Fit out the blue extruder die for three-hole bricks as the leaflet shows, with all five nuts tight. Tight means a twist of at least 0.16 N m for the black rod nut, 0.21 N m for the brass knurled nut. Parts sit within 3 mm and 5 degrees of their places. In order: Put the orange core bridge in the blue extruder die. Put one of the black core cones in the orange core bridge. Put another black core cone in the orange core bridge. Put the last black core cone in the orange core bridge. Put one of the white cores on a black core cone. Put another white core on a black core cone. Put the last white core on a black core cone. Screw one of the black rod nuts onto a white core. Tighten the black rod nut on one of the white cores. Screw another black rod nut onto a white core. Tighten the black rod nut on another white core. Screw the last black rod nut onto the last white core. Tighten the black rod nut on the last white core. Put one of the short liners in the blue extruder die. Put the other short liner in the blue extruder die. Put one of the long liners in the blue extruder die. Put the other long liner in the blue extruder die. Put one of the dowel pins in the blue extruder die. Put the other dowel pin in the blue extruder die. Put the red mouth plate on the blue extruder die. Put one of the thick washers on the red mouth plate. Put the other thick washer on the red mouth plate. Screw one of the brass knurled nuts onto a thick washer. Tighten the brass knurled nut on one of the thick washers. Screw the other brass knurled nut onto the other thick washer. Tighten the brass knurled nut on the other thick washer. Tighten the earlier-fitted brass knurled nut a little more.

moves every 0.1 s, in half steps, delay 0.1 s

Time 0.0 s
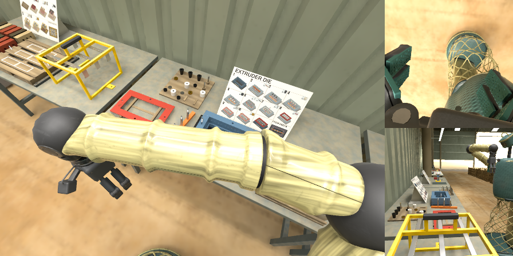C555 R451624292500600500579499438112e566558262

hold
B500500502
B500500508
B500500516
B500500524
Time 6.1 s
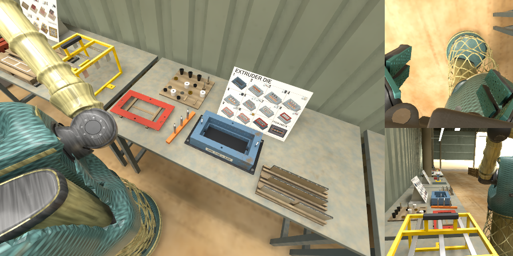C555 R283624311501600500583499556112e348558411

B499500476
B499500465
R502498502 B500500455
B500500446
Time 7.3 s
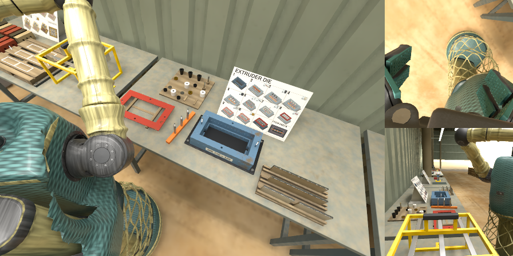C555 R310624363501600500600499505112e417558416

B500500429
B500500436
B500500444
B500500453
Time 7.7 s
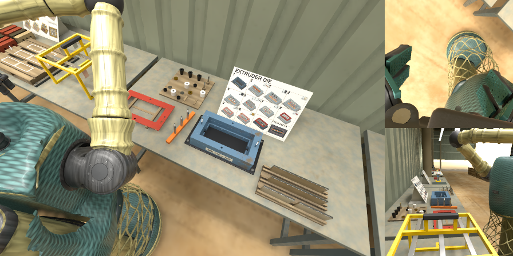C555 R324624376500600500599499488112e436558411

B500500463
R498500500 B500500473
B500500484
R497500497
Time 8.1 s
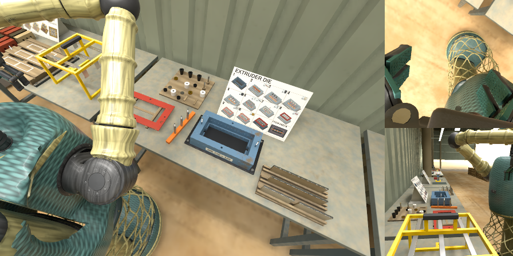C555 R333624383500600500597500478112e451558404

hold
hold
hold
hold
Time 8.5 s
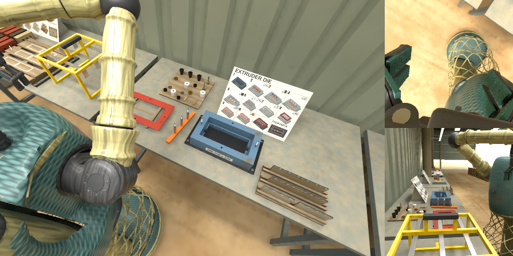C555 R333624383501600500597499477112e451558404

hold
R498502502
R497504505502502502500
R493506513505502505500e503492495
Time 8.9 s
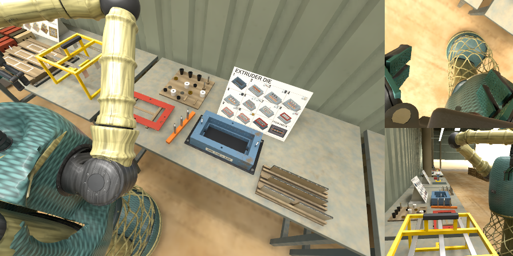C555 R333624383500600500597500477112e451558404

R490510518507504506500e502486490
R489512522509504506500e502484490
R486514528512504509500e504482489
R484514536514504511500e507480487
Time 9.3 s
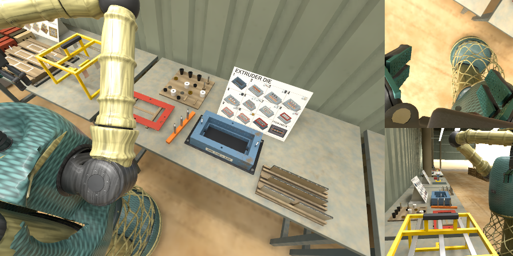C555 R330627388495600507596507475112e451555402

R485516542516506514500e508478483
R484516548517506516500e510474482
R483516554519504516500e508470479
R484512558521502519500e509468475
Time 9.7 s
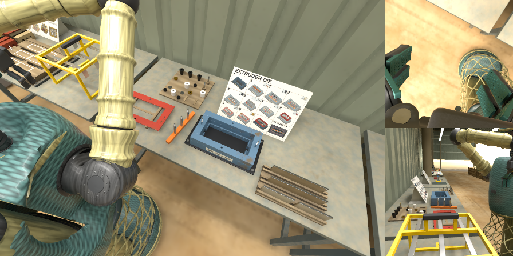C555 R327631398485597519594520473112e452550398

R485510560523500519500e512466472
R489506563524498521500e511464470
R490502565524496521500e511462468
R493498564524494521500e511460466
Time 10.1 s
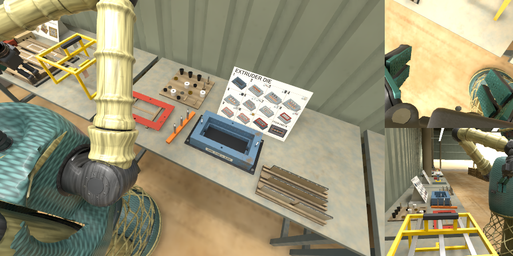C555 R324632412471589534590537478112e454543392

R497494565524492519500e510460463
R501490562524488519500e511458459
R507488555523484519500e511456455
R512484548521482517500e512456453
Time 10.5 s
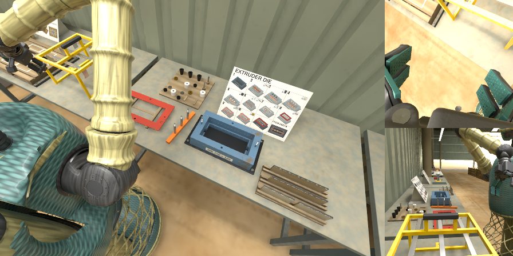C555 R324631425456577546585552493112e456534384

R518482543521478515500e512458451
R524484534518476512500e513458450
R538492524515474507500e510456445
R567530512511476494500e498456442
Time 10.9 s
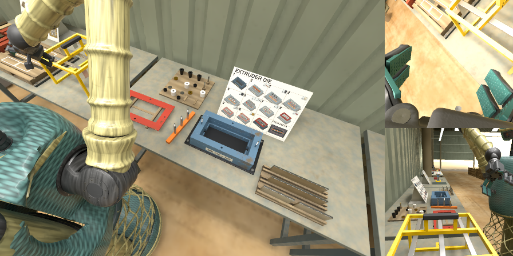C555 R329628433442567546579559515112e459525373

R606586500505482477500e479460446
R639620493501490465500e464464449
R657620490500494461500e454462447
R670602487498496461500e447462442
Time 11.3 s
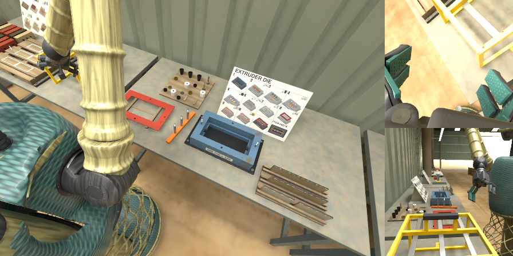C555 R352646432450575543586544525112e457520366

R674580490498494463500
R672558500499488465500
R667540511501480465500
R662526516501474467500
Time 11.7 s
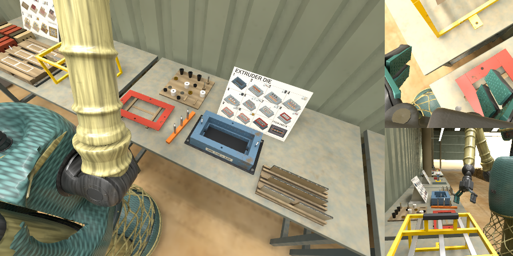C555 R393663431467586539592519535112e453513356

R658520509500472469500
R656514498498474471500
R656510488496476471500e481486475
R652506479494476472500e478488477
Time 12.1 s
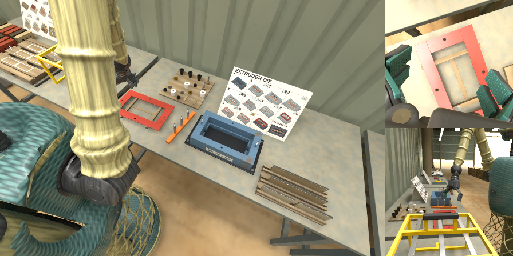C555 R427666431478592532585502553112e455511351

R643504471491476476500e484490480
R638502464490478478500e488492481
R632498456490480479500e489492483
R621496452488482481500
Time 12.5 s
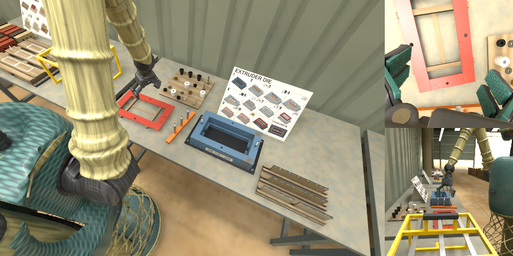C555 R457667423487596523574494567112e456509346

R609494449487484483500
R601492448487484485500e490494488
R593492448486486487500e486496489
R583490448488488489500e488496491
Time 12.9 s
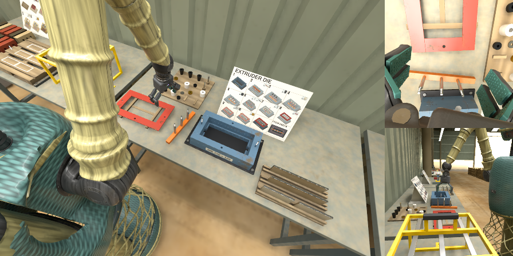C555 R479665411494599513565494576112e457507343

R572490450488488491500e491496492
R563490454490490492500e491496494
R553492460491492494500e491498496
R542492466491492494500e492498498
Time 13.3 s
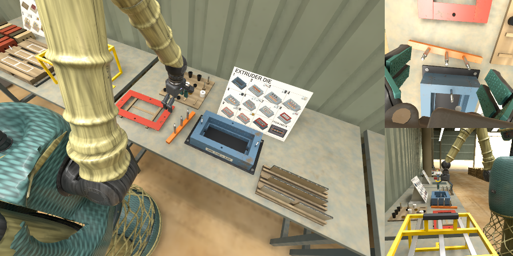C555 R493663401497600505558497581112e458506340

R533494470493494494500e494500499
R525496477495496497500e494500501
R518496483495498497500e494502501
R512496492497498497500e496500501
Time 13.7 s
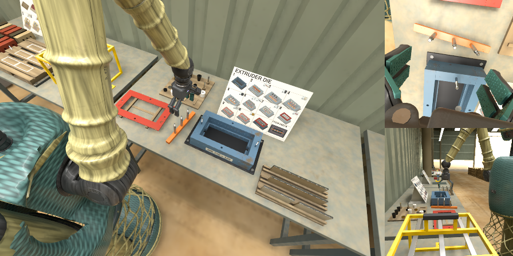C555 R499662395500600500556500583112e458506339

Re495500503
hold
hold
hold
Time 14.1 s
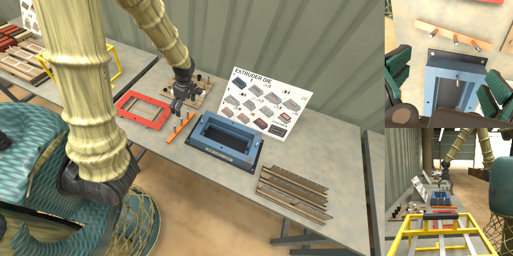C555 R500662395500600500555500583112e457506339

R497514503500500500487
R494530507500500500460
R494548511
R493558515500500500460
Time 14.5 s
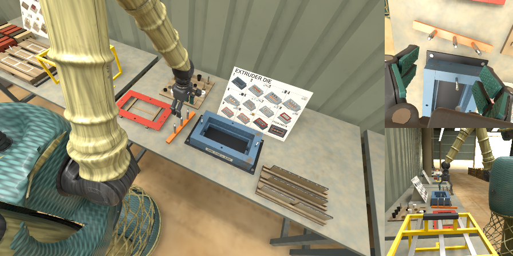C555 R499668396500600500555500584077e460508345

R493564515502500500467
R493566515502502500477e533534558
R494562511e529534555
R496558507e531532547
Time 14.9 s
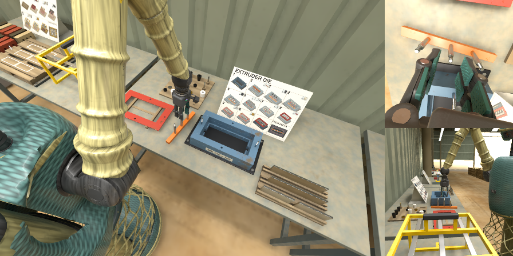C555 R498680399500600500556500583036e466514354

R497552503e532530542
R498548500e529530537
R498544500e526528532
R498538500e525526528
